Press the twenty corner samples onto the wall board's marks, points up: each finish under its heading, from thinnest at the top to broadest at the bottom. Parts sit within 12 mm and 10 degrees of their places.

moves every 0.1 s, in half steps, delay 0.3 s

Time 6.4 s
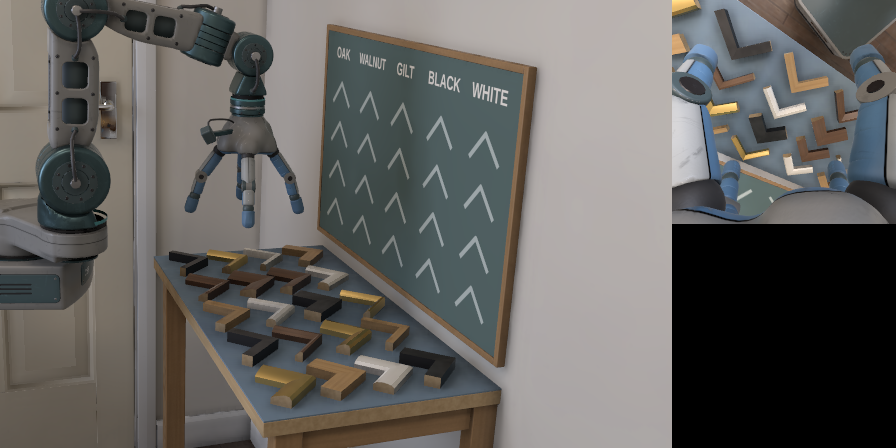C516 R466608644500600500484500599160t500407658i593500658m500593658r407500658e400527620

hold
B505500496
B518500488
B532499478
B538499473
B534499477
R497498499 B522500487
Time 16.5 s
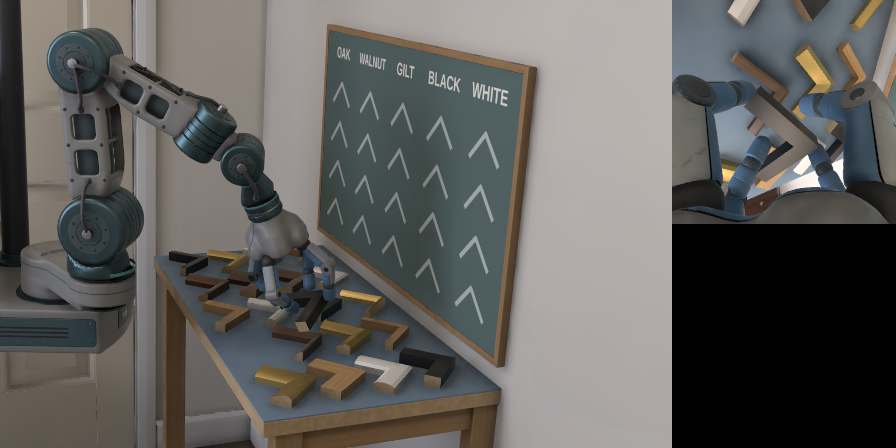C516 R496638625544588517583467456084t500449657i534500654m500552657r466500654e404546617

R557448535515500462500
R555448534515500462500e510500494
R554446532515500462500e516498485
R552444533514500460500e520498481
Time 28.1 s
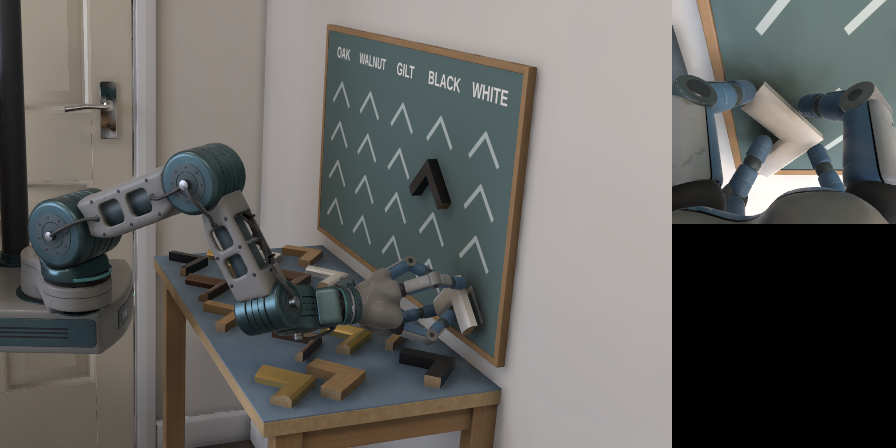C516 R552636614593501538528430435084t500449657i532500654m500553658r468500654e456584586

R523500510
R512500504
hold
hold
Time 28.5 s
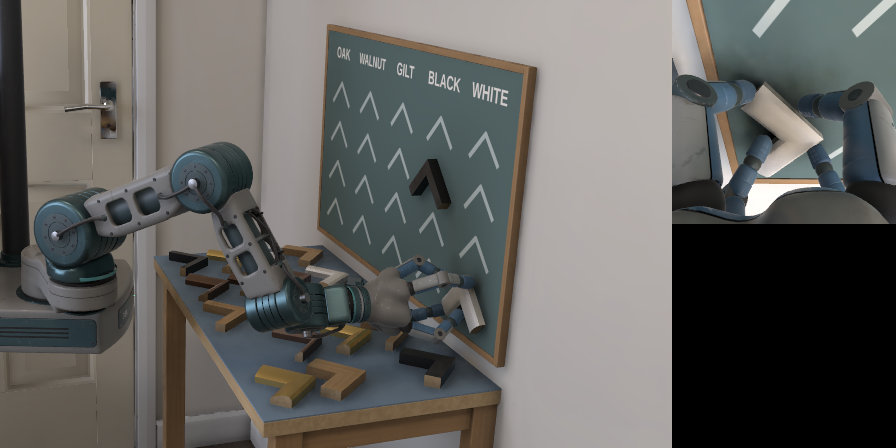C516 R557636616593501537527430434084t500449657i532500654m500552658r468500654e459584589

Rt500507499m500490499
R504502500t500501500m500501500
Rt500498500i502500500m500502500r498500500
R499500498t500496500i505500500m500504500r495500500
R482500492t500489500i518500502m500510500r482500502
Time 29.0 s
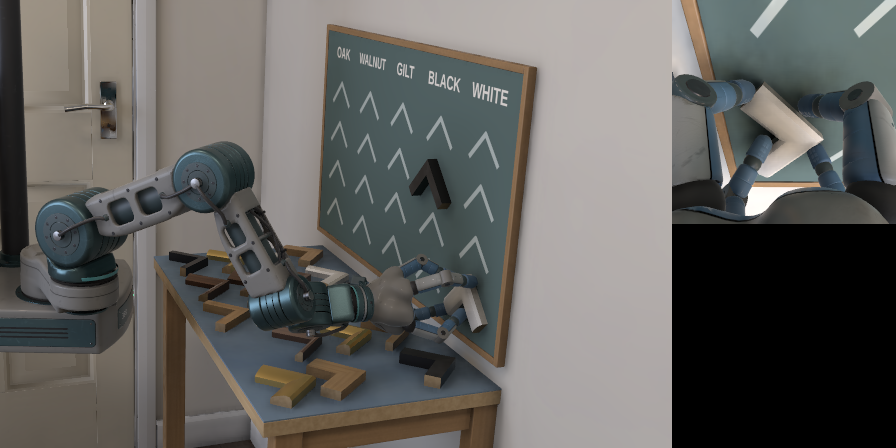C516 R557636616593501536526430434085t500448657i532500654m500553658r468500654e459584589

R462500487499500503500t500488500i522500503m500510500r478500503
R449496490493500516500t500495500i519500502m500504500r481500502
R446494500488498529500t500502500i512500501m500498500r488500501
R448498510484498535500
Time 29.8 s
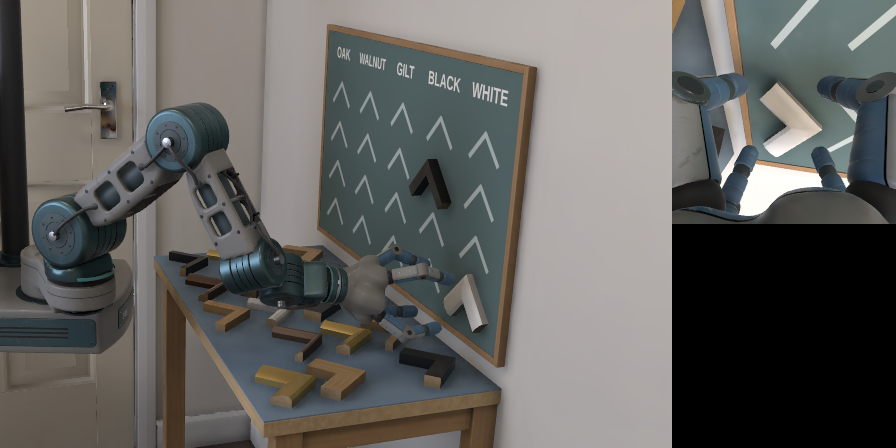C516 R544636616591522536540430440101t500440657i557500657m500560658r443500657e449570590

R454508521483498539500
R454506519483500537500
R454506521483500537500
R452506519483498539500
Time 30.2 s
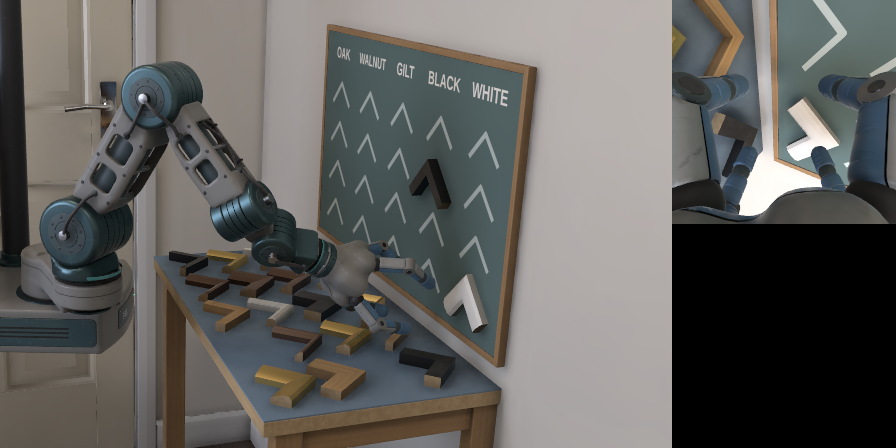C516 R534639620581548534559438448099t500441657i558500657m500559658r442500657e437556600

R449504518485498538500
R449506518484500536500
R447506519483500537500
R447508519483498539500
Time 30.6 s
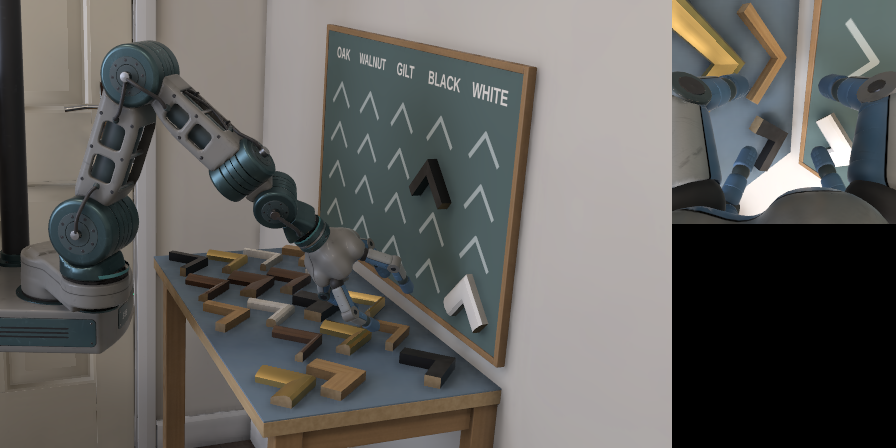C516 R522640624562573527576452456099t500441657i559500657m500559658r441500657e426549611

R447508517483498539500
R446512515483498539500
R447514517484498536500
R447522517484498536500
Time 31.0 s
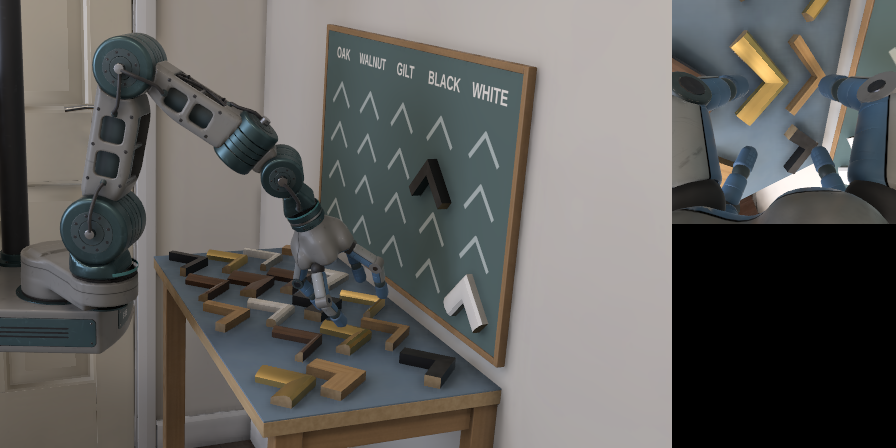C516 R512642627544588519585466461099t500441657i559500657m500559658r441500657e423547615

R448532515483498539500
R449540512483498539500
R455544507484498535500
R471530503490498523500
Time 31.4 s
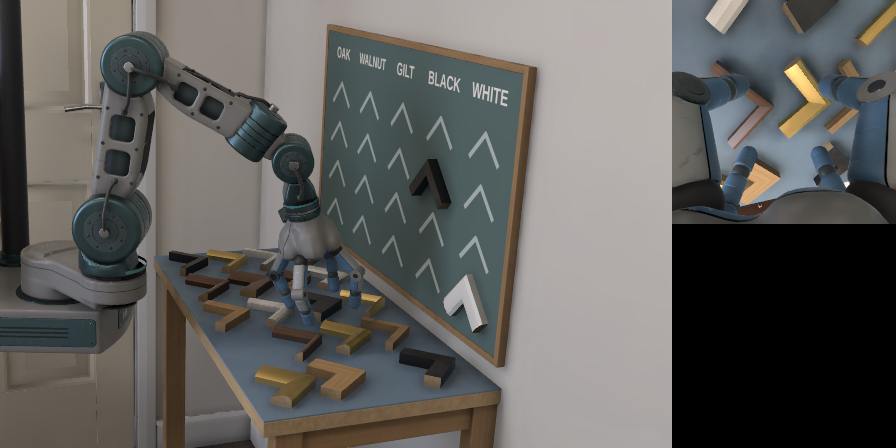C516 R498647630516598508593488465099t500441657i559500657m500559658r441500657e426547621

hold
R498500501
hold
hold
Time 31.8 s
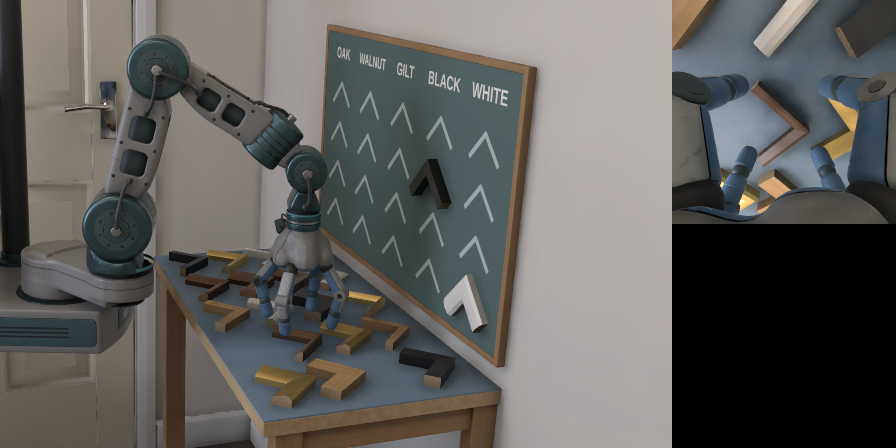C516 R492653631499600501594501466099t500441657i559500657m500559658r441500657e432548624

hold
R499514498
R499528498500502500500
R499534498
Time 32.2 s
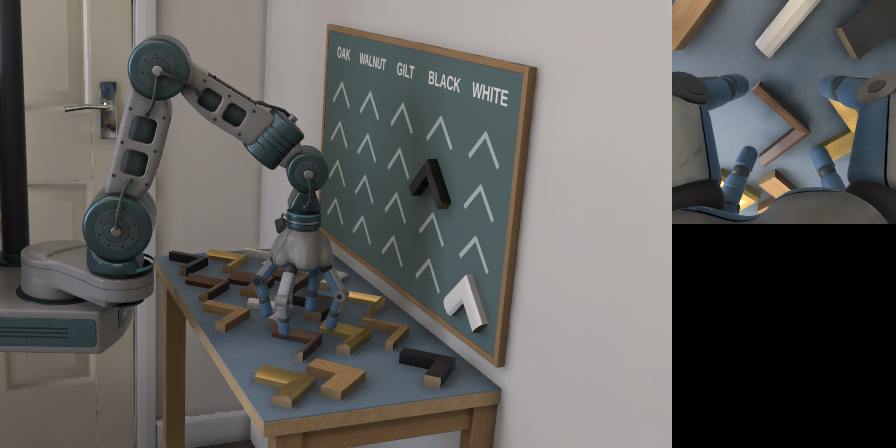C516 R492653631499600501594501466099t500441657i559500657m500559658r441500657e432548624

R500532500
R500520500
hold
hold
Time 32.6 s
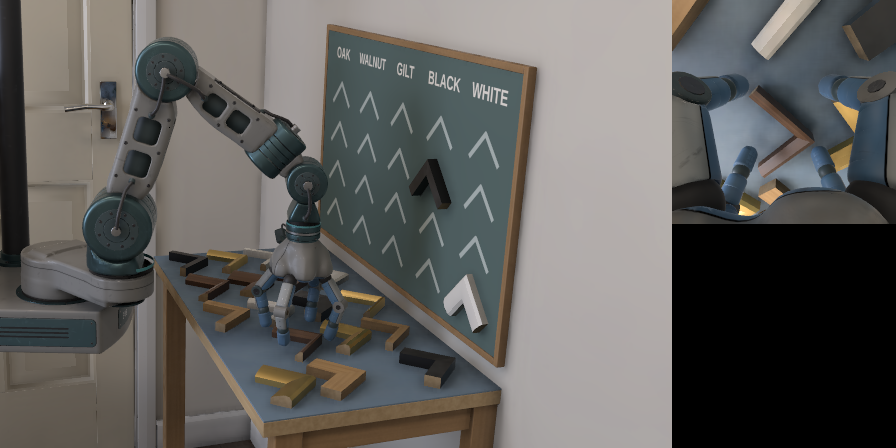C516 R492659631499600501594501465099t500441657i559500657m500559658r441500657e436549624

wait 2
Rt500512500i488500500m500488500r512500500
R501498502
Rt500512500i488500500m500488500r512500500
Rt500501500i499500500m500497499r501500500
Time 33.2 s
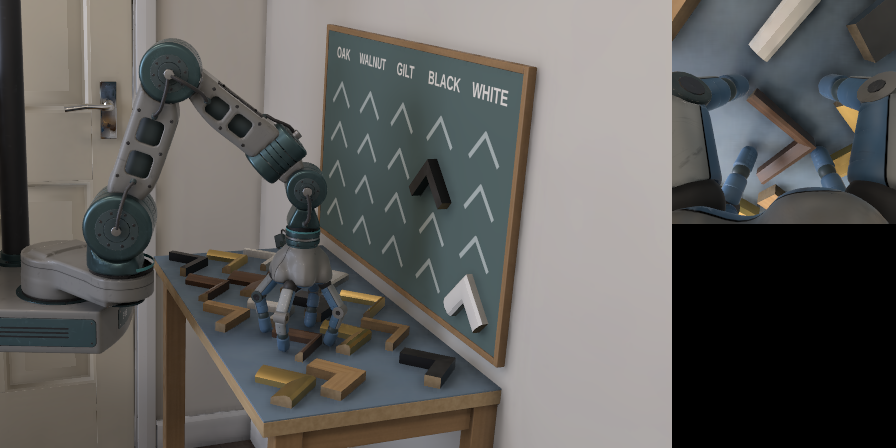C516 R492660630499600501594501465099t500441657i558500657m500559658r442500657e437549624

Rt500504499i496500499m500490498r504500499
R500498500t500508498i491500498m500483497r509500498
R500486500t500510498i489500498m500483497r511500498
R501472504499500498500t500513498i488500498m500480497r512500498
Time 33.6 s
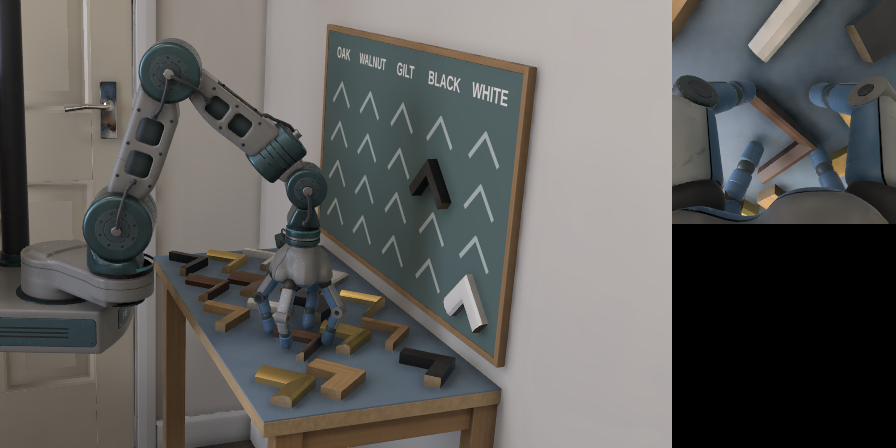C516 R492660631499600501594501465086t500449658i548500657m500554658r452500657e437549625

R508460525505500485500m500480496
R516452550512500471500t500513498
R518446566516500465500
R516442573516502464500
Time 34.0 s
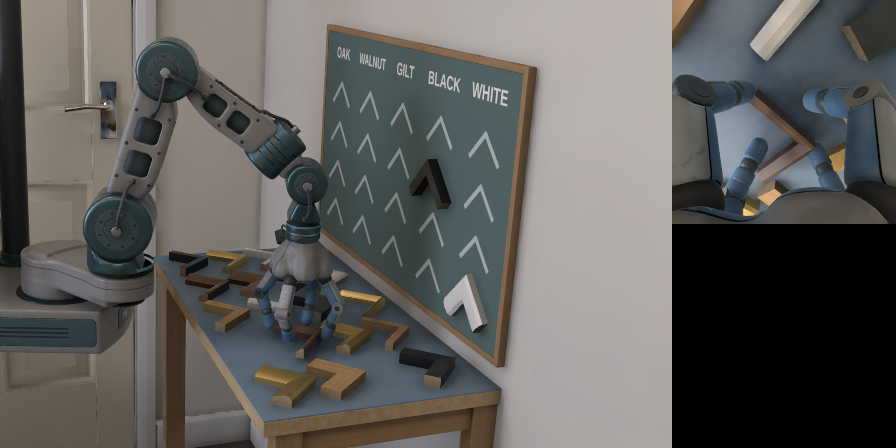C516 R492656631501600501594499465084t500449657i536500655m500553658r464500655e432548624

R517440579516502464500e433496488
R516438582516500464500
R516436582516500465500
R515432585517500463500
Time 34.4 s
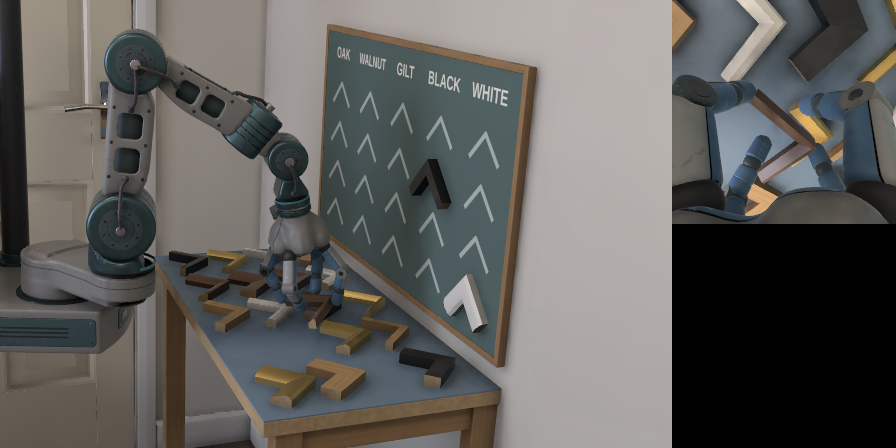C516 R496645646526596511591480463084t500449657i533500655m500553658r467500655e417546623

R513430585517502463500e465508477
R511428582516502464500e485506469
R511428582516500464500e505504470
R509426582516500464500e519500477
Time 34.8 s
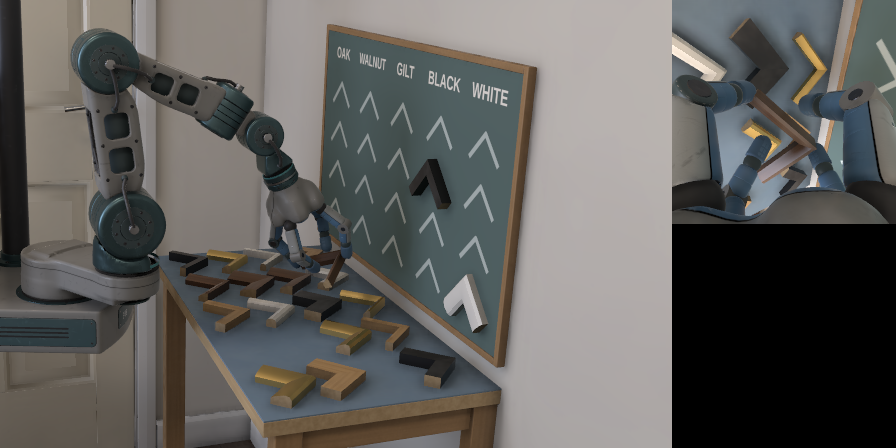C516 R500633661547586520584463460084t500449657i533500655m500553658r467500655e409547621

R508424583516500464500e529500491
R508422583517502463500e536500505
R505422582517502463500
R504422580515500462500
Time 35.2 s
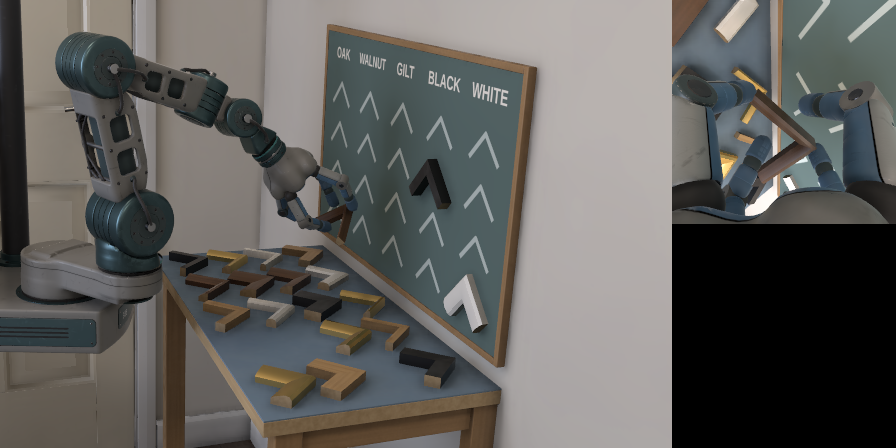C516 R503615681570566529570446454084t500449657i533500655m500553658r467500655e411548615

R504420580515500462500
R505420578515502462500
R506422575515502462500
R508424574515502462500
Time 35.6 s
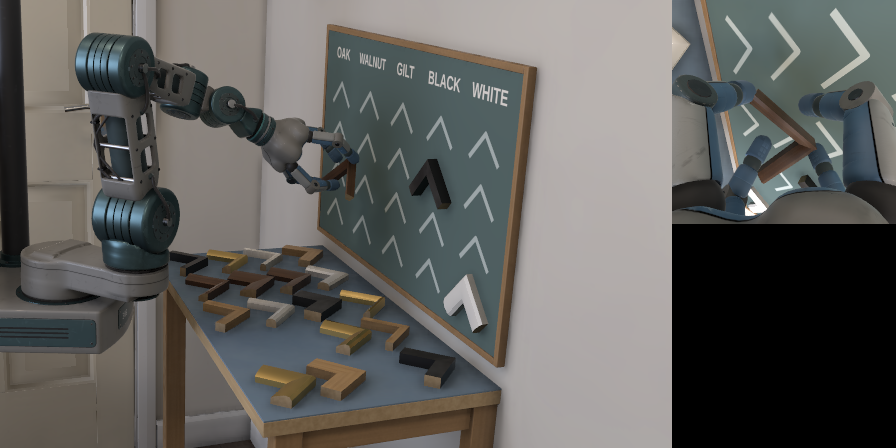C516 R505600696583545534556436447084t500449657i533500655m500553658r467500655e417548619

R514428568517502463500
R519438559516502464500
R514464535510502477500
R507488512
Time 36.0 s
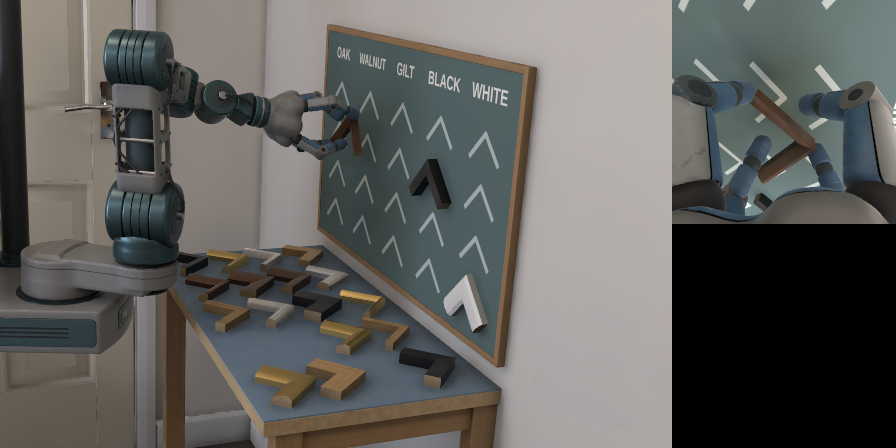C516 R506580714592514537536430438084t500449657i533500655m500553658r467500655e424546637

R504498499
R502500499499500498500
hold
hold
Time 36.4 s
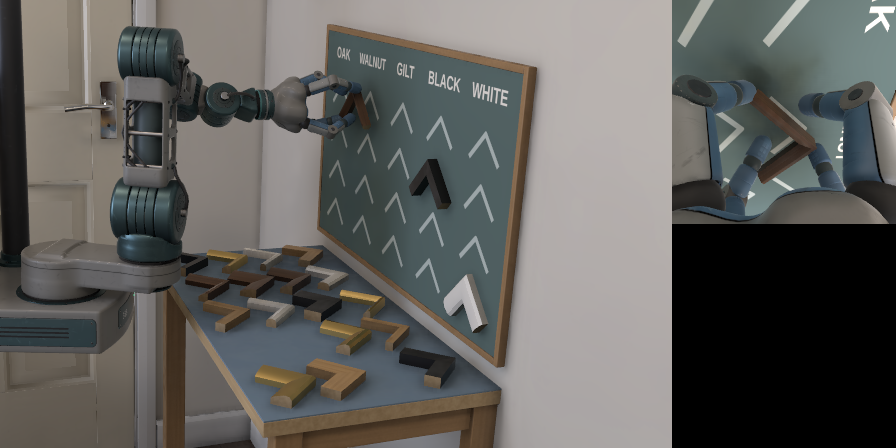C516 R509573720593500536526430434084t500449657i533500655m500553658r467500655e425546644

R517502504498500501500
R530502511499500503500
R531502513
R523500508
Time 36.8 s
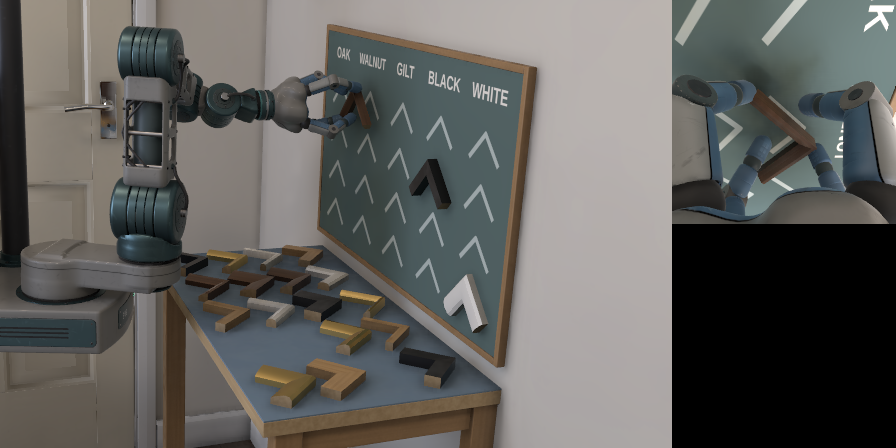C516 R509573720593499536525429434084t500449657i533500655m500553658r467500655e425546645

R512500504
R510500503
hold
hold
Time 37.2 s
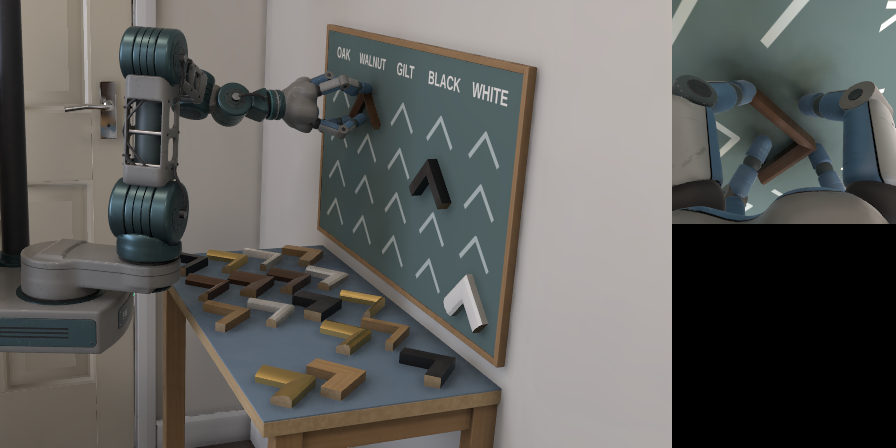C516 R514573722593500536526429434084t500449657i533500655m500552657r467500655e426546647

R505500502t500510499m500485498
R504500500t500503500m500495500
Rt500499500i501500500m500501500r499500500
R502500499t500497500i503500500m500503500r497500500
R484500493t500495500i506500501m500505500r494500501
R465504484499502503500t500488500i521500502m500511500r479500502
R456526470493500516500t500492500i521500502m500508500r479500502
